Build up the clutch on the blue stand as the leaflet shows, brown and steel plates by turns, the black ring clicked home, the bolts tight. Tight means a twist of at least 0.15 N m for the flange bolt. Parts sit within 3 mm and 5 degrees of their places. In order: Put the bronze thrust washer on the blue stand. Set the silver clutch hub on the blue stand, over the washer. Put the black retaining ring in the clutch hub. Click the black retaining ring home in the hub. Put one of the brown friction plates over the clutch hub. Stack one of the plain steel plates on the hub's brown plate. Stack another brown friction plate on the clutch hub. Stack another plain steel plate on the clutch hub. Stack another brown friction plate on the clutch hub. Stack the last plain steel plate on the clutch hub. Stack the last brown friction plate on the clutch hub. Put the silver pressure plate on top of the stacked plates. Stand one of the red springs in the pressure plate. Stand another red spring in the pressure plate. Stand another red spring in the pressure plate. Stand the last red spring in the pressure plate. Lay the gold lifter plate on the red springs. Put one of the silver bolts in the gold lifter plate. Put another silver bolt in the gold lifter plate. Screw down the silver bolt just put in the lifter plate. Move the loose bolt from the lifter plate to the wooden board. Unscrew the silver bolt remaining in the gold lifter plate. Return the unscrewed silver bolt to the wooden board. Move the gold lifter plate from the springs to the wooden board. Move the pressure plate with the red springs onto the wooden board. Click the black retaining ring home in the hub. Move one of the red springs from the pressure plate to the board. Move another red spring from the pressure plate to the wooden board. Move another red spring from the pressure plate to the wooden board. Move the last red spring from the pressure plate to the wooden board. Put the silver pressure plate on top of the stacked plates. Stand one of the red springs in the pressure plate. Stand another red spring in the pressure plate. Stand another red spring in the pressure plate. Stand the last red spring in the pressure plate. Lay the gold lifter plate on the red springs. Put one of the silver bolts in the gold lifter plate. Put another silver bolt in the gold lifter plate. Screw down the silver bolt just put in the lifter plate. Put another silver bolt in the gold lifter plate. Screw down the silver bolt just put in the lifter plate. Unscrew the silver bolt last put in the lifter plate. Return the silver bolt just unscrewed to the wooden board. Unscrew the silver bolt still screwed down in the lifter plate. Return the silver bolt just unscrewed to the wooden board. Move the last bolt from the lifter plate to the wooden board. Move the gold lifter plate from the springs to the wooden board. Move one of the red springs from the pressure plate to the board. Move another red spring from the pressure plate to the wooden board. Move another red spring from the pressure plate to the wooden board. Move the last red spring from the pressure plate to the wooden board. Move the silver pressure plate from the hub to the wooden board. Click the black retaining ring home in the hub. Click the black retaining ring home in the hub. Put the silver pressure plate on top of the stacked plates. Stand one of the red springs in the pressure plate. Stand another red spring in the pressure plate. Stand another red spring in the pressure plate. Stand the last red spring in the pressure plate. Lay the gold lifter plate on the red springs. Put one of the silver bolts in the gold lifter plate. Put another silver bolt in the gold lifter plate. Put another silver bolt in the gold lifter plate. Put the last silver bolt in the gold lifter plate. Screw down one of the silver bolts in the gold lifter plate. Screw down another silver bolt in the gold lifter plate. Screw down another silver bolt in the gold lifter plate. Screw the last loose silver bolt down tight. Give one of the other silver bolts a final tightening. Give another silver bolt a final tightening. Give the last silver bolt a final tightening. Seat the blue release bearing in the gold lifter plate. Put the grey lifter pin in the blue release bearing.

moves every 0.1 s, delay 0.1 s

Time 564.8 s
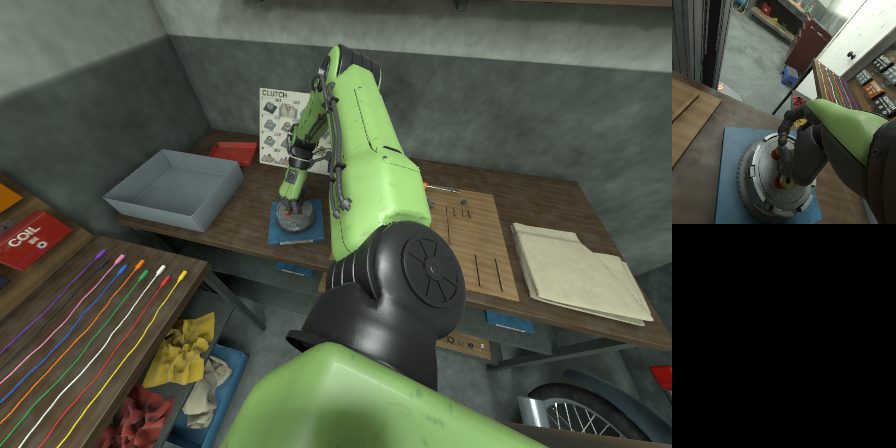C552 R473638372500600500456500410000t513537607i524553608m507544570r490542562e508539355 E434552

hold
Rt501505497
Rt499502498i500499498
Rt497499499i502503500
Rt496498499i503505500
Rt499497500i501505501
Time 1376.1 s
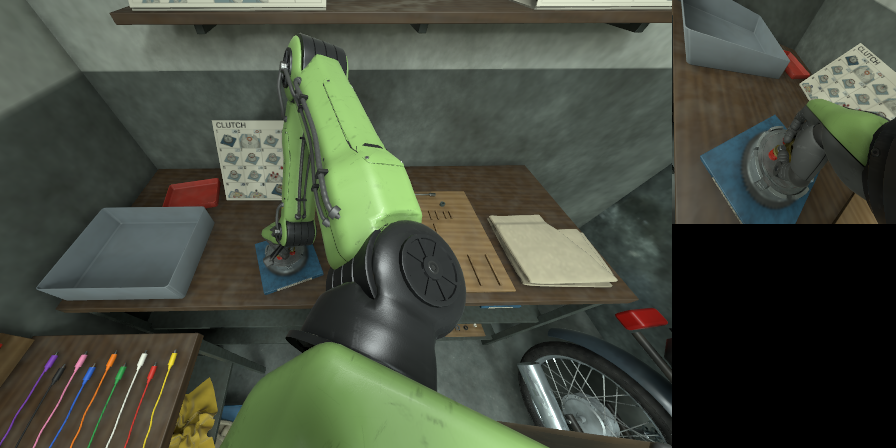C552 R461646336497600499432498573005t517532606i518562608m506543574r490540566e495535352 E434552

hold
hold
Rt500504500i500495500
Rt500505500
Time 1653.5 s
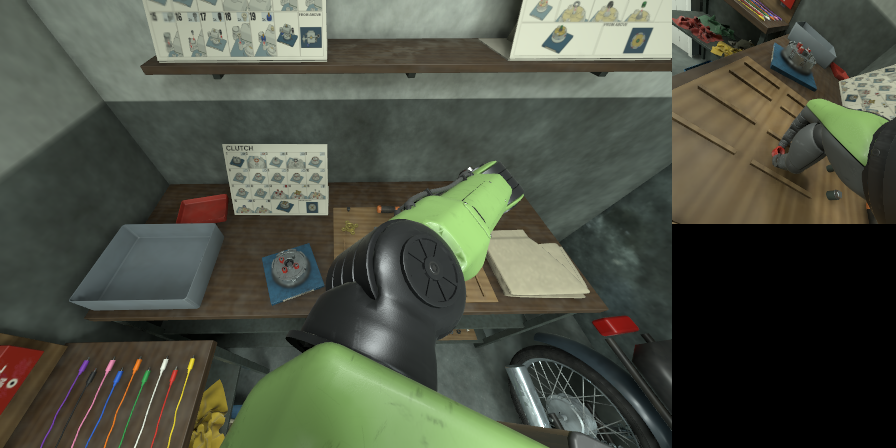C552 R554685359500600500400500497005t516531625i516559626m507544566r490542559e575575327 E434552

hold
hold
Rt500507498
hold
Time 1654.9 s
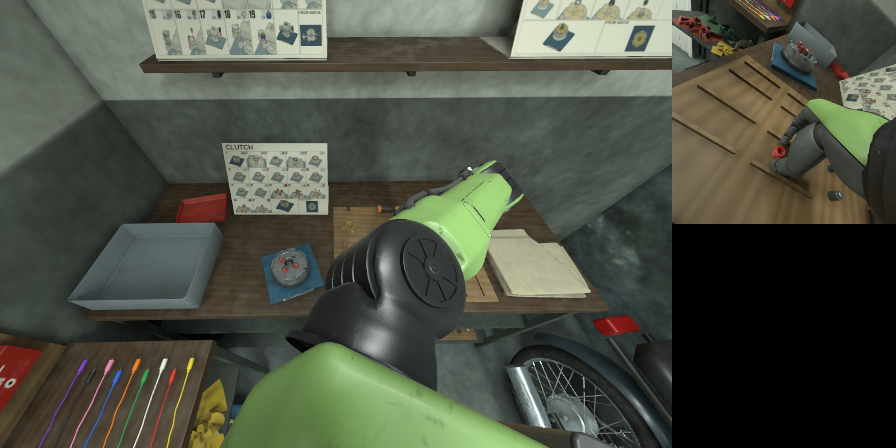C552 R554685359500600500400500497016t515525625i515568626m507543569r490541561e575575327 E434552

Rt500501500m500500502
Rm500500502r500500502
Rm499500502
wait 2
R500495500499498500500
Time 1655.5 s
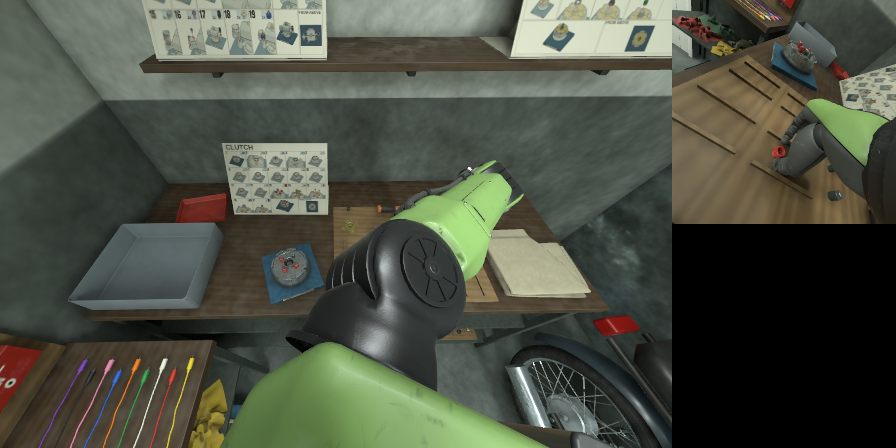C552 R554685359500600500400500497015t515526625i515568625m506543574r490541566e575575327 E434552

R499489501497495501500i500499500
R493484504494495501500
R485482507493496501500
R470485509493498501500
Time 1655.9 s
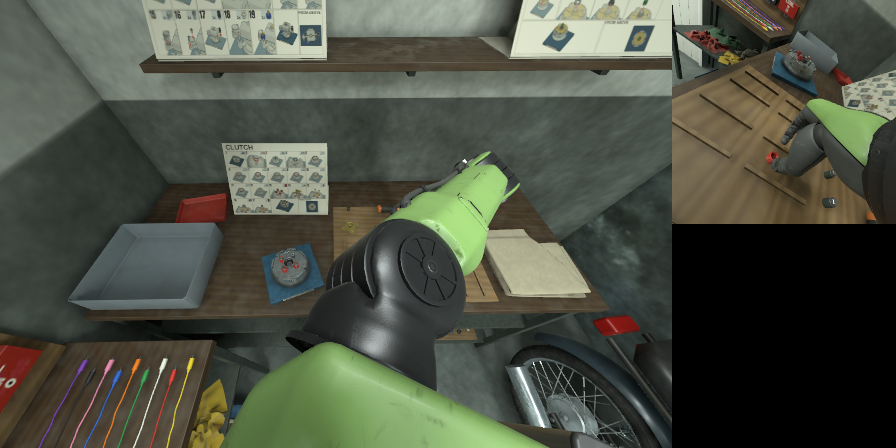C552 R552680360499600493400498491014t515526625i515568625m506543574r490541566e573573330 E434552

R456489509495500500500
R448494507497501499500
R446497503499502499500
R447499498500503499500
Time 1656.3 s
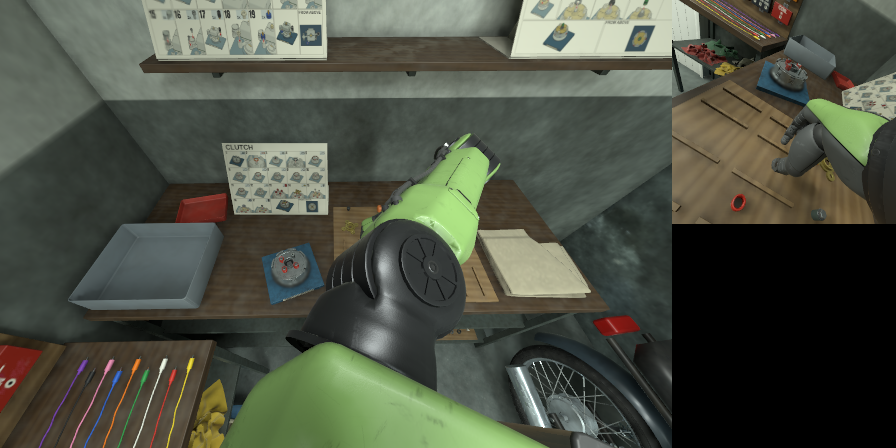C552 R533676363499599487400498491014t515526625i515568625m506543574r490541566e566568338 E434552

R448498495501504499500
R447496493502505499500
R448493491502505499500
R449490489502505499500
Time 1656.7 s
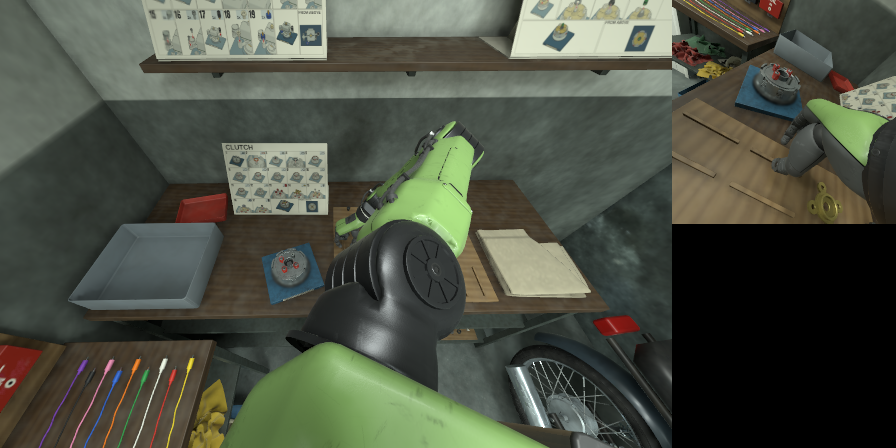C552 R510675360501599488400500498014t515526625i515568625m506543574r490541566e559565343 E434552

R450488487502506499500
R452484484502507499500
R454481482503507499500
R456478480503507499500
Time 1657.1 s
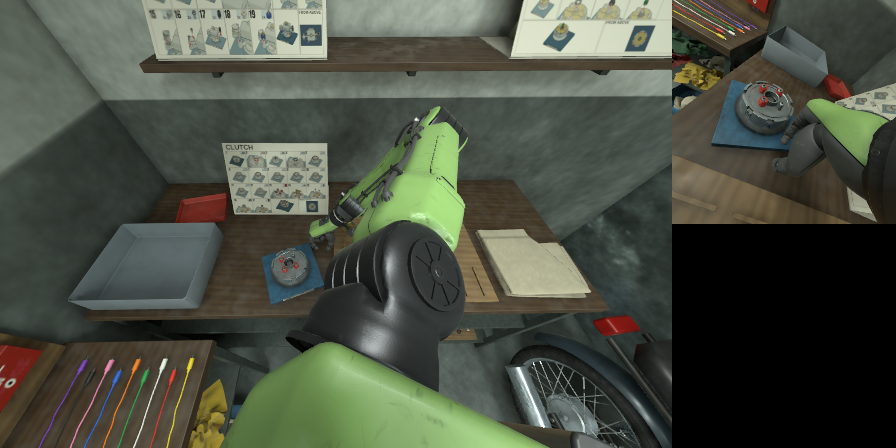C552 R489669354502600491400503507014t515526625i515568625m506543574r490541566e551561348 E434552

R458476478503507500500
R462473476503507501500
R466470475503508501500
R471469476503508501500
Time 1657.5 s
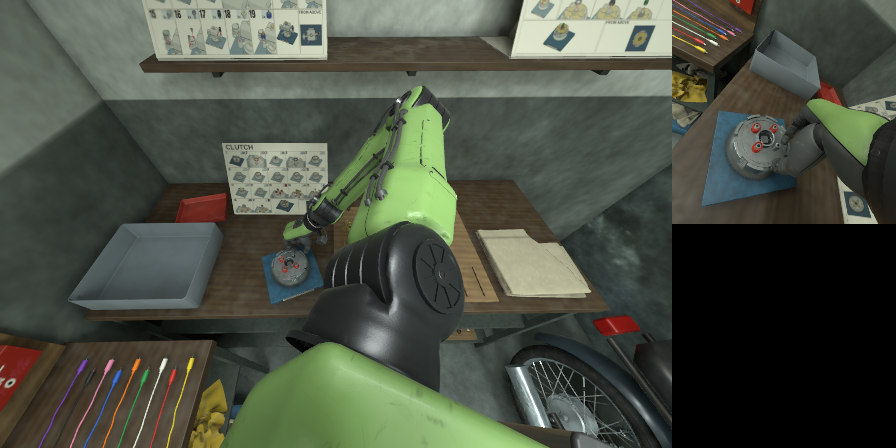C552 R471658345502600496402502518014t515526625i515568625m506543574r490541566e541554352 E434552

R476471478503507501500
R483477483502505501500
R489484488501503501500
R494490492501502500500
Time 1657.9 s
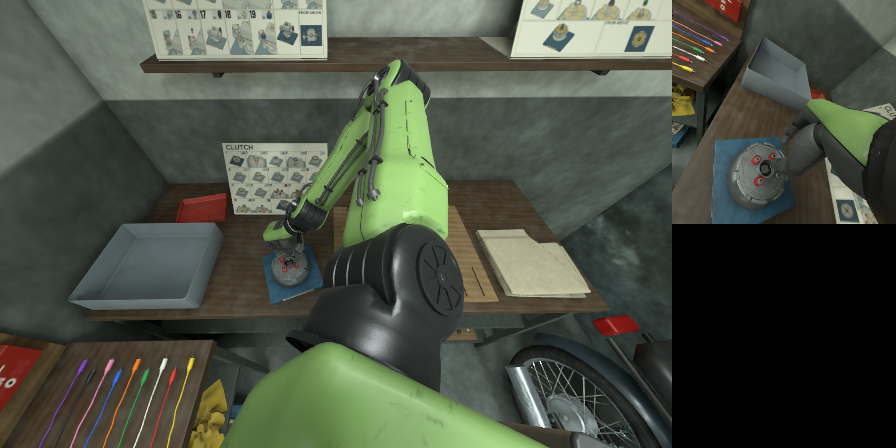C552 R462647337500600499404501527014t515526625i515568625m506543574r490541566e531545355 E434552

R497494496
R498497498500501500500
hold
hold
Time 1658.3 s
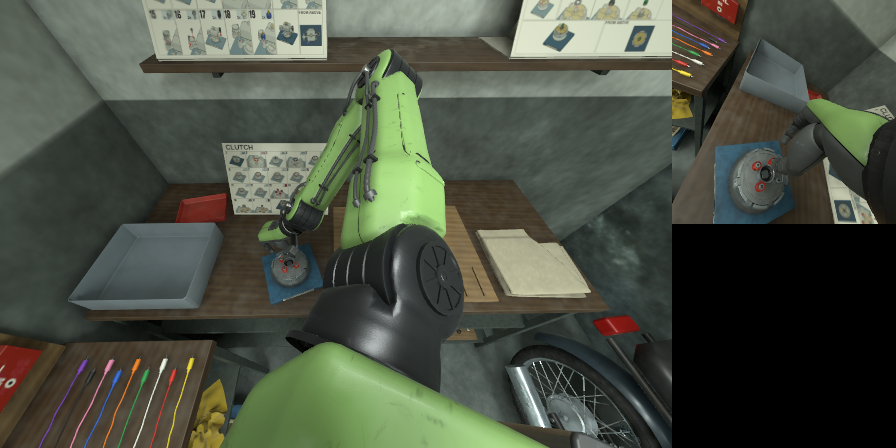C552 R460644335500600500404500529014t515526625i515568625m506543574r490541566e526542355 E434552

hold
R500502500
R500508500e503510500
R500516500e502517500
R500523500e500521500
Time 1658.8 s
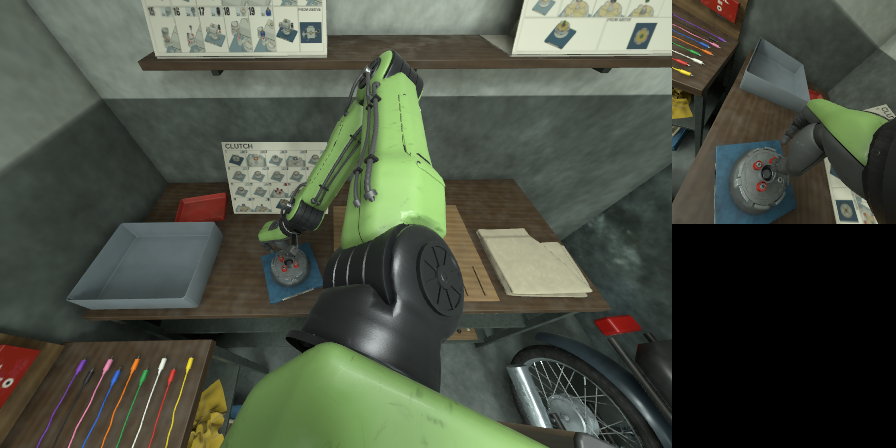C552 R461645335500600500404500529014t515526625i515568625m506543574r490541566e526541355 E434552

R499528500e499523500
R499527499e500523500
R498525498e500522500
R498524498e500522500
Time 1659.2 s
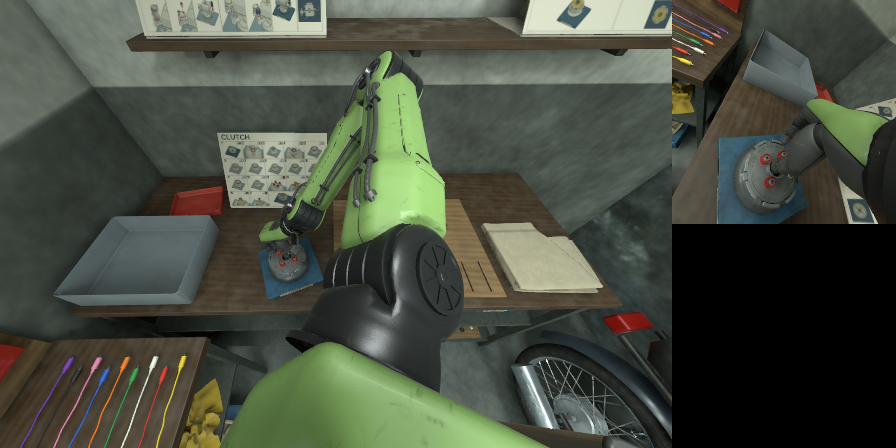C552 R461645335501600499404501529014t515526625i515568625m506543574r490541566e526541355 E434552

R498522499e501522500
R498517499e501521500
hold
hold
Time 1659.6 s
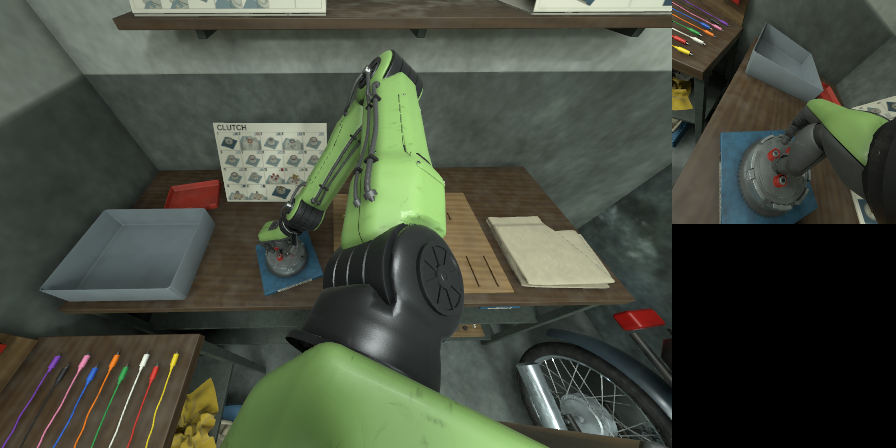C552 R460644335500600500404500529014t515526625i515568625m506543574r490541566e526541355 E434552

hold
R501501500500500500500
hold
hold
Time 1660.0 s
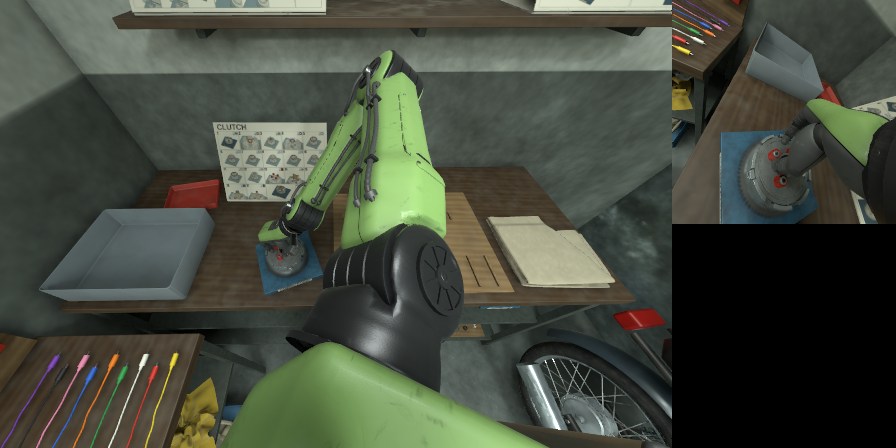C552 R460645335500600500404500529014t515526625i515568625m506543574r490541566e526542355 E434552

hold
hold
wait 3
R499502500
R499507499e500508500
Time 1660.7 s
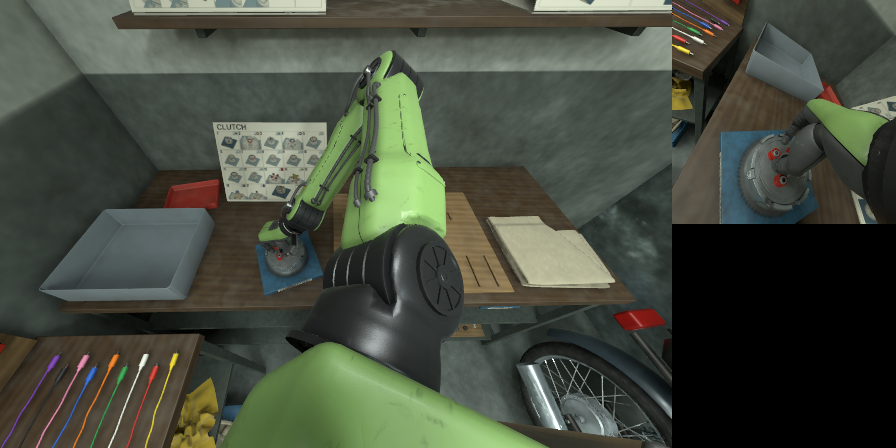C552 R460645335500600500404500529014t515526625i515568625m506543574r490541566e527542355 E434552

R500512499e500513500
R500513500e500513500
R500508500e500508500
hold
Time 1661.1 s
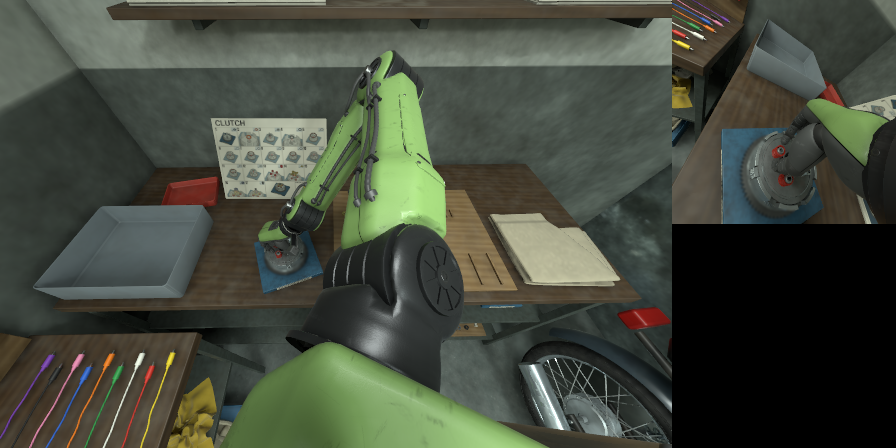C552 R460645335500600500404500529014t515526625i515568625m506543574r490541566e527542355 E434552

hold
hold
hold
Rt500503500i500498500
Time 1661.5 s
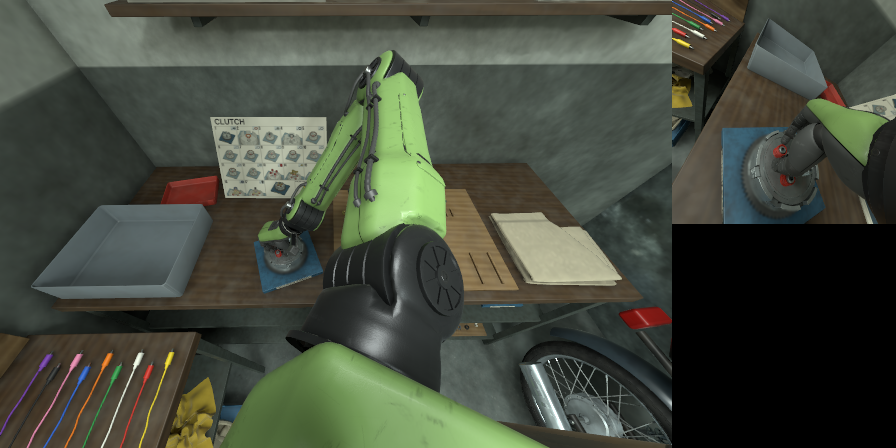C552 R460644335500600500404500529014t515526625i515568625m506543574r490541566e526542355 E434552

Rt500506500i500495500
Rt500506500i500495500
Rt500506500i500495500
Rt500506500i501494500
Rt500506500i501494500
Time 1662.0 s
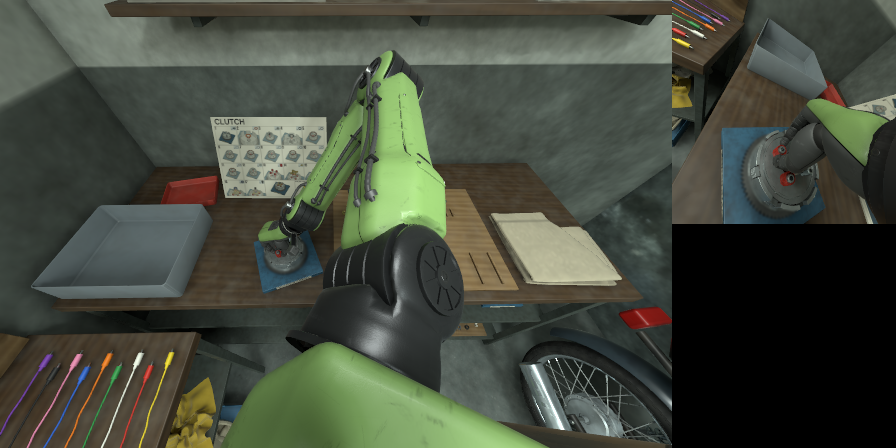C552 R460645335500600500404500529006t515532625i515563626m506543574r490541566e527542355 E434552

Rt500503499i500496499
Rt500506497i500494497m500500497r500500498
Rr500500497
Rt501510498i501492498
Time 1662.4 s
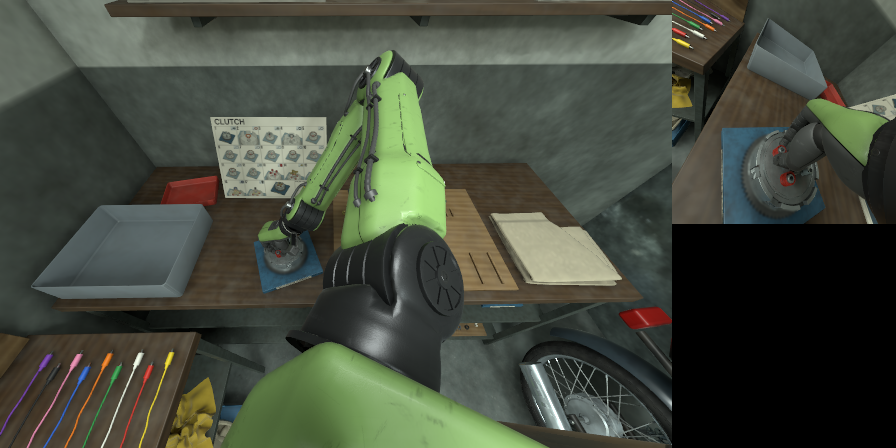C552 R460644335500600500404500529004t515533625i515561626m506543574r490541565e526542355 E434552

Rm500500497r500500497
hold
Ri501491498m500500497r500500497
hold
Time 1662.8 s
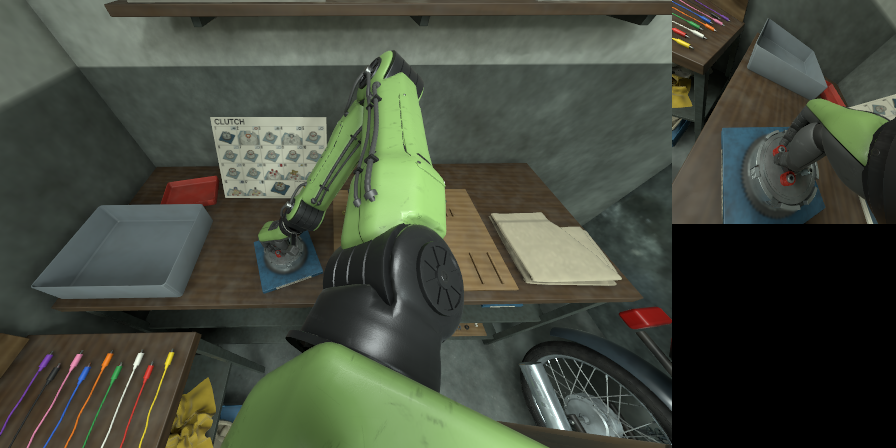C552 R460645335500600500404500529003t515534625i515561626m506544570r490541561e526542355 E434552

R500497500m500500497r500501498
R500490500e500490500
R500484500e500485500
R500484500e501484500
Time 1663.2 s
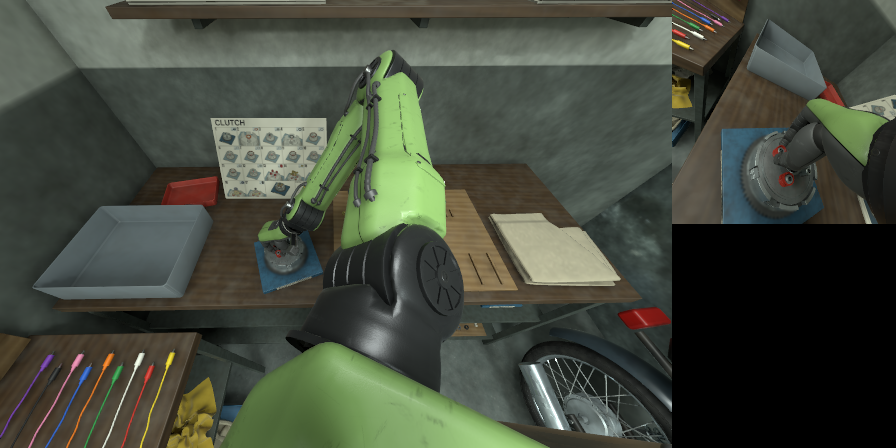C552 R460644335500600500404500529003t515534625i515561626m506544567r490542559e526542355 E434552

R500489500e501490500
R500496500
hold
hold
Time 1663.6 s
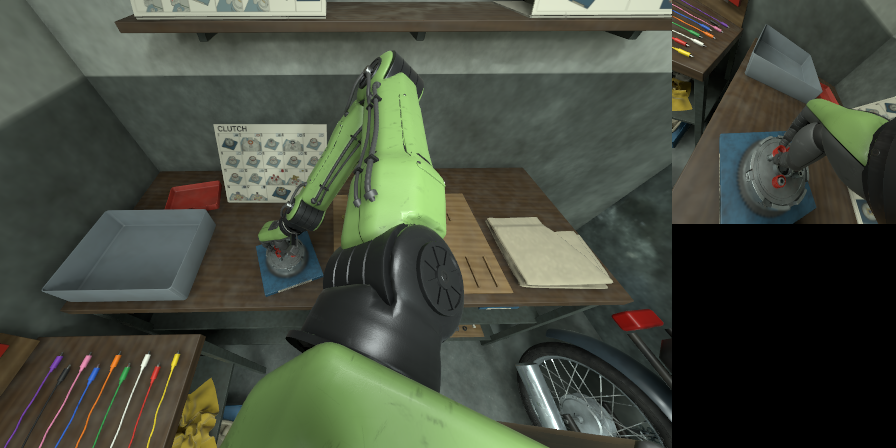C552 R460645335500600500404500529003t515534625i515561626m506544566r490542559e527542355 E434552

hold
hold
hold
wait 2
R500498500
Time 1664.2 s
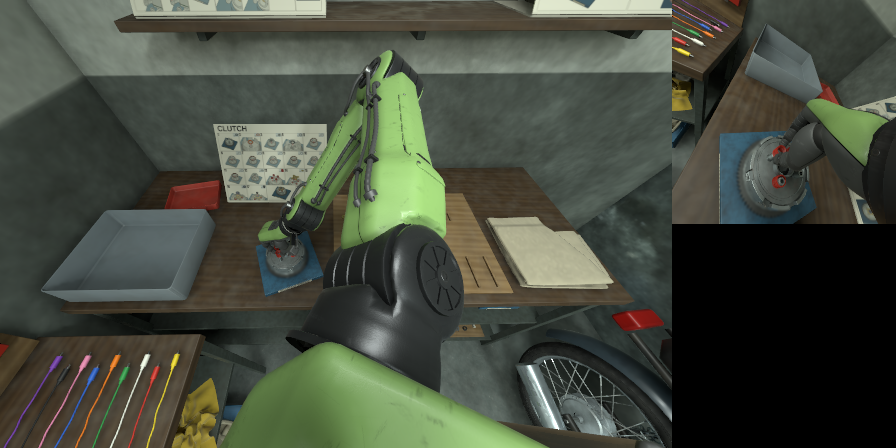C552 R460645335500600500404500529003t515534625i515561626m506544566r490542559e526542355 E434552

R500491500e501492500
R500482499e501484500
R500476499e501479500
R500474500e501477500
